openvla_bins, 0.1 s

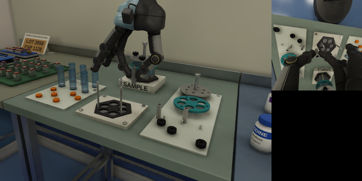R -3 -51 534, -11 91 39, -93 -24 29, 6, tips 0 -16 176, 30 100 175, 0 14 178, -30 100 175. Camera 295, 4 -93 -37

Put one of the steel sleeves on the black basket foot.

122 126 128 127 132 129 0 128 128 128 128 128 128 128 128 128 128 128 128
